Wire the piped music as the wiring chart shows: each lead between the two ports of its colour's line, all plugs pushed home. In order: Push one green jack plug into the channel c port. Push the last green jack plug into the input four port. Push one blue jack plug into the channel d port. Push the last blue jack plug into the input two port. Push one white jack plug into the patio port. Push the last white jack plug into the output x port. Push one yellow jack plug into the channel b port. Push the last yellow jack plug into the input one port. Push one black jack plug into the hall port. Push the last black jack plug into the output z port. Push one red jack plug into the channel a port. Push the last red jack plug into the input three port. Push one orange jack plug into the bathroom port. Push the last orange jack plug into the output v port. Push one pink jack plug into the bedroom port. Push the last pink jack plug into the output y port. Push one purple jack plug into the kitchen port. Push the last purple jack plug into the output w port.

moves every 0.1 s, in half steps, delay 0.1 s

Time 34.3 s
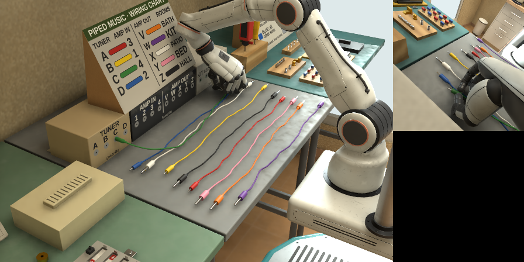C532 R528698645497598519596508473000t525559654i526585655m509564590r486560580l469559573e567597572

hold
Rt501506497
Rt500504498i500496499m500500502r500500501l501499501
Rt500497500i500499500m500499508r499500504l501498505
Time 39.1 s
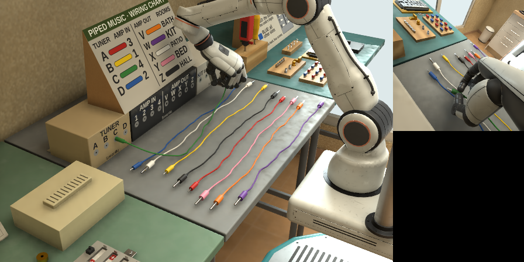C532 R525687632495598518599506491000t525559653i526585655m509564590r486559580l469559572e571590562

R463468396501444497500
R464482393501444497500
R463492396501444497500
R463498396500444496500
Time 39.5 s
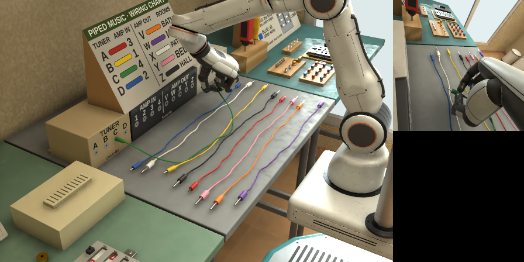C532 R515681606490598515592503539000t525559653i526585655m509564589r486561579l469560572e582579543

R464498397501446497500
R467498405499448498500
R470498415499452498500
R472498425500458500500
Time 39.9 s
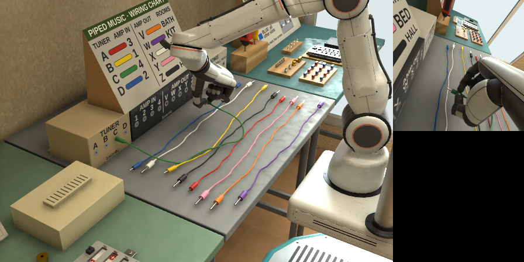C532 R508681585488599512570500571000t525559653i526585655m509564589r486561579l469560572e589576534

R475498438500464500500
R477504455498474501500
R478510476498482501500
R483510492498490501500
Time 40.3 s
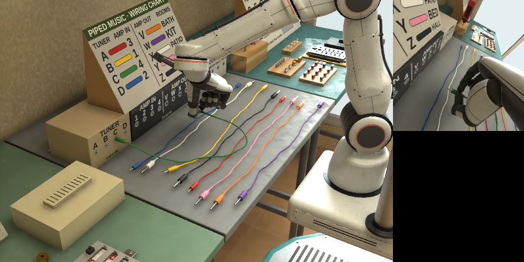C532 R503682575486598510555499584000t525559653i526585655m509564589r486561579l469560572e591575532

R492504498
hold
hold
hold
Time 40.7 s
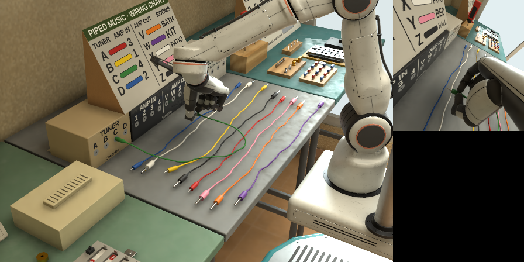C532 R501683574485599509552500585000t525559653i526585655m509564589r486561579l469560572e590576532

hold
hold
R504498502
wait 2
R497500502
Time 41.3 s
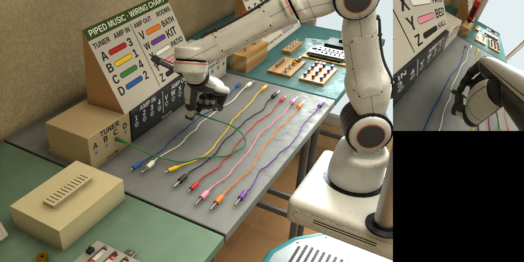C532 R501683575485599509552500585000t525559653i526585655m509564589r486561579l469560572e590575532

R475508513500502500500
R452514525500504500500
R437520532500506500500
R434518534501504502500
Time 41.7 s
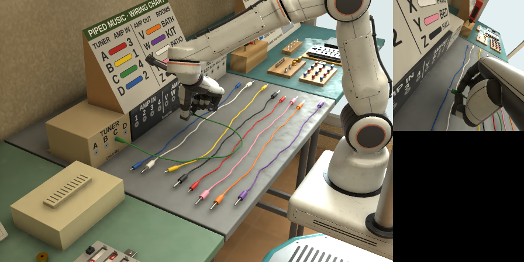C532 R495685577486599509553500585000t525559653i526585655m509564589r486561579l469560572e584577533

R440512533
R454504529
R469498519
R483498511
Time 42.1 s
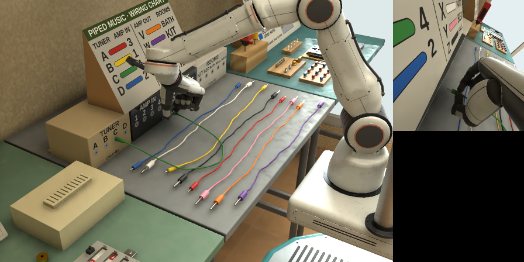C532 R482688585486599509555500583000t525559653i526585655m509564589r486561579l469560572e570584536

R490496506
R494498506501502502500
R496496505
R499498503501500502500
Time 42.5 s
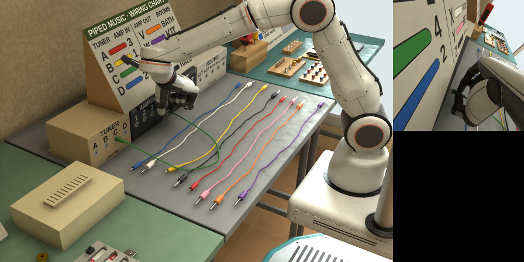C532 R479688586486598510555500583000t525559653i526585655m509564589r486561579l469560572e568585536

Rt502510495
hold
hold
R501498502t503513494i502488495
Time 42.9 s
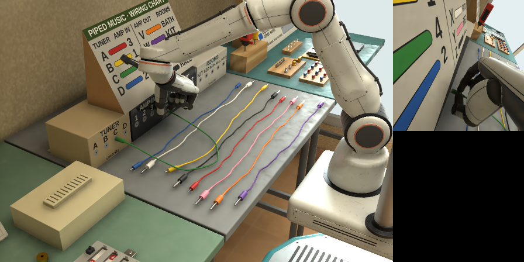C532 R479688586485598510555500583000t524559653i526585655m509564589r486561579l469560572e568585536

R499498503t504519489i503482491l500500501
R498498504t504520488i503481490
R496498505t504521488i503480490
R493498507l501500500
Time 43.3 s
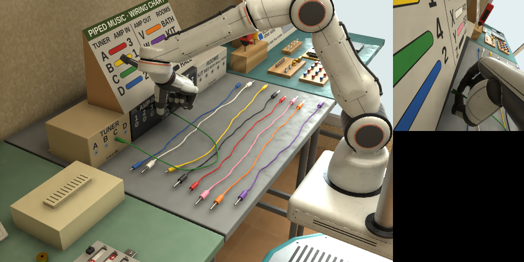C532 R478688586485598510556500583000t524560653i525585655m509564589r486561579l468560573e568585536

R491498508
R491498508
R489498509
R489498509
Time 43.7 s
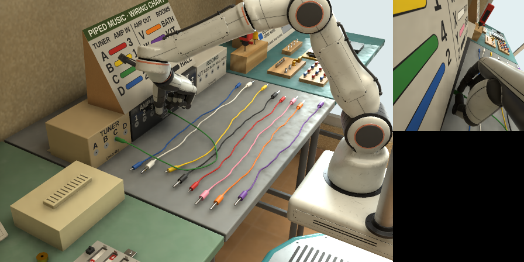C532 R477688587485598510556500583000t523560654i525585656m509564589r486561579l469560572e567586537

R487498510
hold
hold
R497498502t505516491i503485492
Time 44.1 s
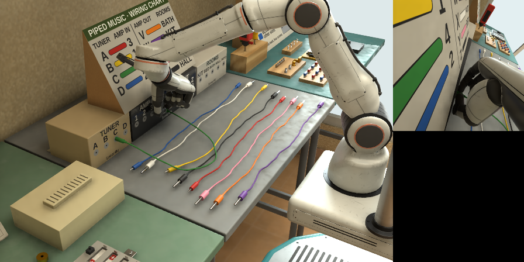C532 R476688588485598510556500583000t523560654i525585656m509564589r486561579l469560572e566586537

R501498502t502505497i501494497
R501500502t500499500i500501500
Rt500499500
R500500500t500498500i500502500
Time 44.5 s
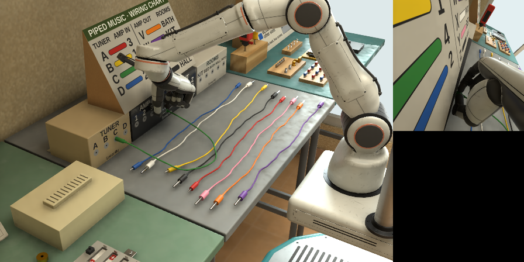C532 R476687588485598510556500583000t523559654i525586656m509564589r486561579l469560572e566586537

R503496498t500498500i500502500
R514478492498498501500t500493500i499505500m500499502r500499502l500499502
R520462483498492501500t501489501i499505501m500499508r500496505l500500504
R517462466498476501500i499502501m500499508r500498508l500498505
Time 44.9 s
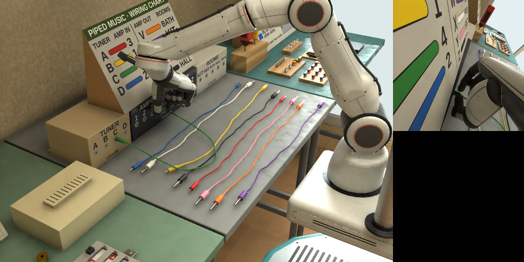C532 R477685587484598510554500584001t523554654i525590656m509563591r486560581l469559574e568585536

R506476454496460500500i500498500m499500509r500499505l501497508
R499488449496448500500t501498500i501496500m499500508r500500503
R495496447496442500500i501496500m500500503r500500503l501498504
R491498444494442501500m500500503r500500503l501500502
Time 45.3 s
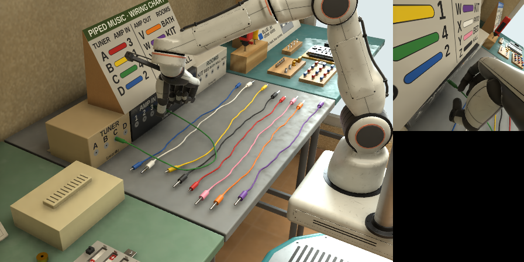C532 R478681577483598502525503597008t524546655i525589657m509562603r486558588l469556582e580579533

R489498445494442501500i500499500m500500503r500500503l501500502
R489498445494442501500r500500503
R489500445493442500500r500500503
R489504445493442500500
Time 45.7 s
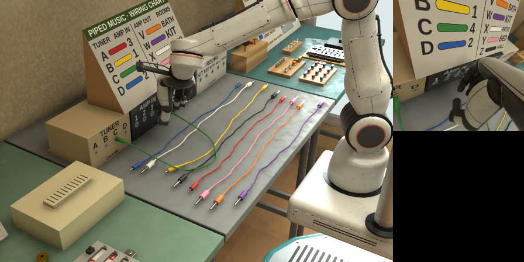C532 R475681562486598489477508597007t524546654i525587657m509562605r486557593l470556584e592575532

R489510448493444500500
R489514452493446500500
R491514459494452499500
R491516463494460499500
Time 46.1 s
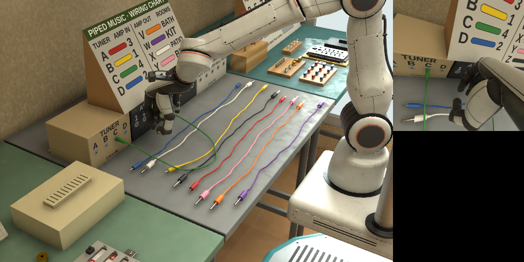C532 R473684552493598481445511583007t524546654i525587657m509562605r486558593l470556584e594575532

R493516469496468500500
R495522477496476500500
R498524485497484499500
R500516496
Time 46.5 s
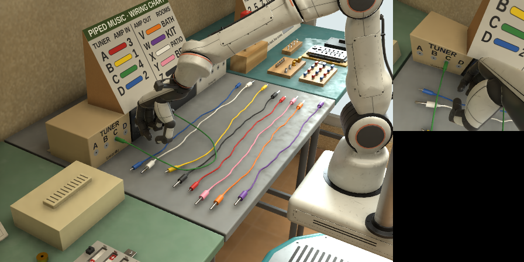C532 R472689545499598478427514567007t524546654i525587657m509562605r486558593l470556584e592575532

R500504500498498501500
hold
hold
R494510490500494500500
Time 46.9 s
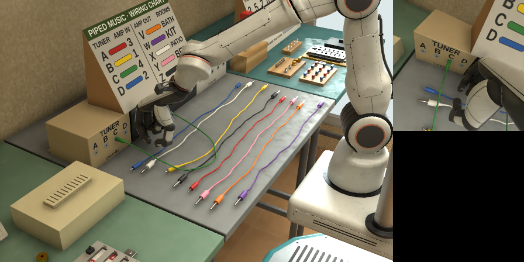C532 R472690545499598478427514566007t524546654i525587657m509562605r486558593l470556584e592575532

R485524479500488500500
R482532478500488500500
R486530485499490503500
R495528492
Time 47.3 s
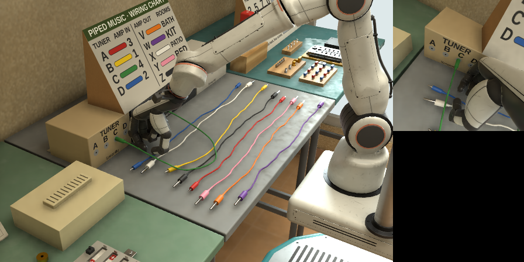C532 R468696541501598478421514560007t524546654i525587657m509562605r486558593l470556584e586577532

R501520497
R503510501
hold
hold
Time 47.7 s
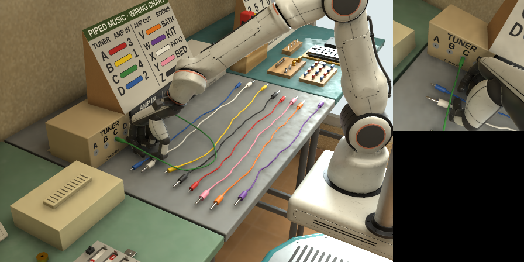C532 R468699541500598478421514560006t524546654i526587656m509562605r486558593l470556584e585577532

Rt500502500i500498501
Rt500504500i500496501
Rt500504500
Rt500504500i500496500
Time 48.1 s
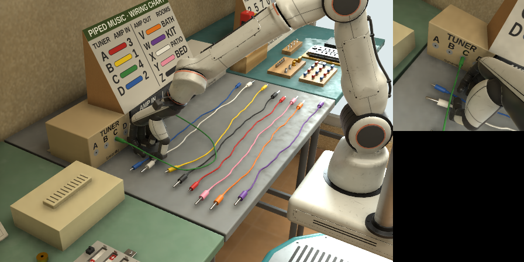C532 R468699541500598478421513560002t525549654i526584656m509562605r486558593l470556584e585577532

Rt500503500i500496500
Rt500503500i500496500
Rt500503500i500496501
Rt500504500i500496501
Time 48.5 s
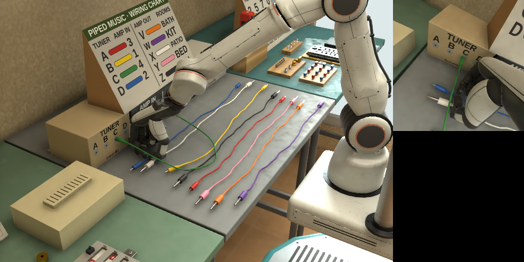C532 R468699541500598478421514560000t525553655i526579656m509562605r486558593l470556584e585577532

Rt500504500i501496501
Rt500504500i501495500
Rt500504500i501495500
Rt500504500i500495499
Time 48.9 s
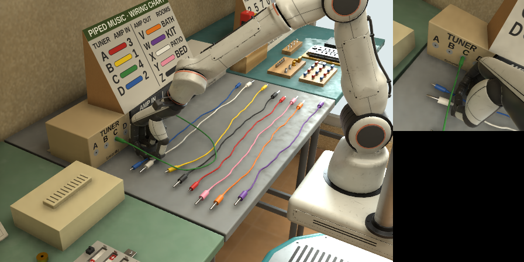C532 R468699541500598478421513560000t525557655i527574657m509562605r486558593l470556584e585577532

Rt500501499i500499499
Rt500505497i500495497m500500498r500500499l500500499
Rt501508496i502493496m500499495r500500496l500500496
Rt501509495i502491495l501501496
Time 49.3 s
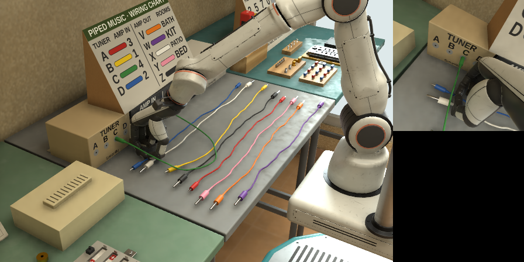C532 R468699541500598478421514560000t524557655i526574657m509562604r486557593l470556584e585577532

Rm500500495r500500496l501501496
R510496508501500502500m500500495r500500496l501501497
R516490518502500503500m500500496r500500496l501501497
R527488532504500507500m500500496r499501496l500501497
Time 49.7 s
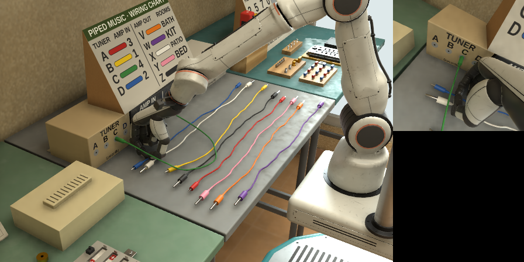C532 R469699542499598478421513560000t525557655i527574657m509561597r486557587l470557578e585577532

R536488543508500509500t501507496i501493496m500500496r499501496l500501497
R537496545508500509500m500500496r500501496l500501497
R532502539508500509500t500508496i501492496m500501496r500501497l500501497
R526508531507502507500t500509496r500501497
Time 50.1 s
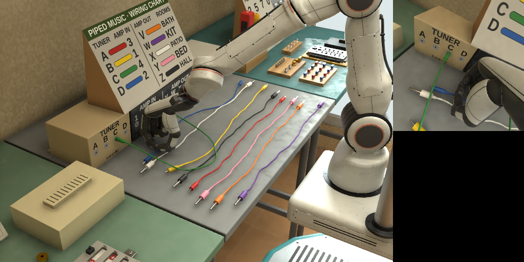C532 R476698552492598484420503560000t525557655i527574657m509562591r486559581l469559574e594575533

R521508522503500505500i501491495l500501498
R511504514502500503500t501506496i501495496m500500501r500501501l500500501
Rt500498498i500503498m500497505r500499503l500500504
Rt500491499i499511499m500501509r500498507l502496509
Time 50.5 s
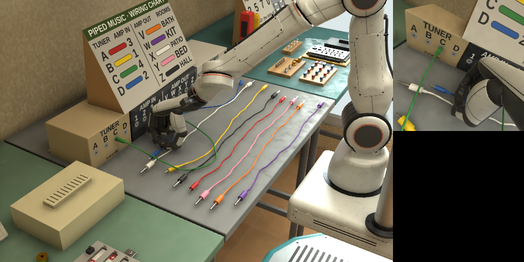C532 R479699555489598486420500560000t524557655i527574657m509562591r486559581l469559573e596574533

Rt500489500i498512500m500500507r500498511l501498505
Rt500492501m500500504l500499503
Rm500500503r499501505l500500502
Rm500500503r500500502
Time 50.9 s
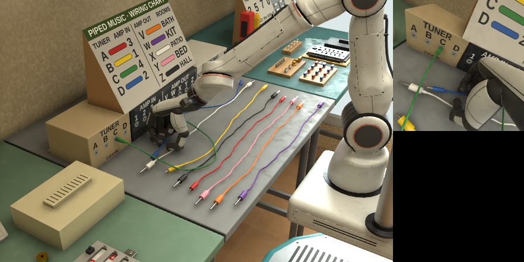C532 R478699555489598486420500560006t524547655i525587656m509561600r486557592l469557580e596574533

Rm500500503l500500502
R503488501m500500503l500500502
R502474499m500500503
R496462493
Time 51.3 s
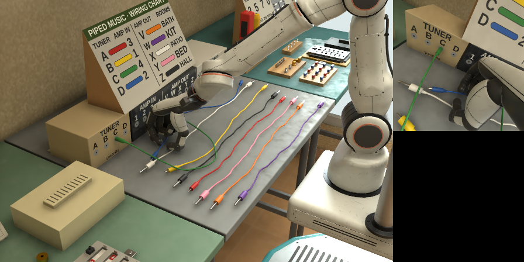C532 R479697555489598486420500560007t524546655i525587657m509561603r486557594l469556583e597574533

R489460483m499501502l501499501
R485468476
R484480477
R488490484
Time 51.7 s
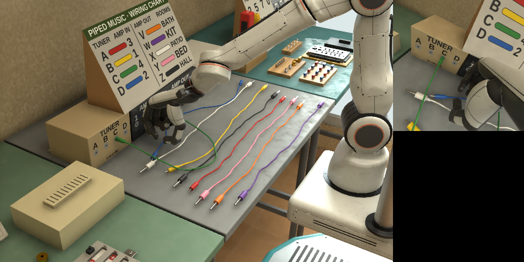C532 R475690551489598486420500560007t524546655i525588657m509562605r486557594l470555584e599574532

hold
hold
R501500497500492500500
R500502496500484500500
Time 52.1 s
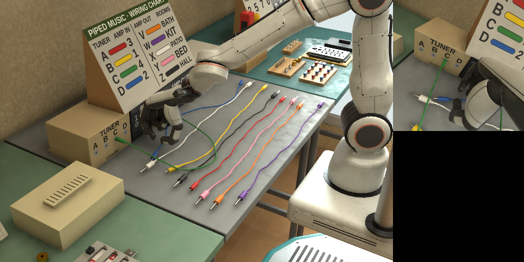C532 R475690550490598486420500560007t524546655i525588657m509562605r486557594l470555584e599574532

R497504495500478500500
R495504496498474501500
R495504496498474501500
R498502497500476500500i501499500
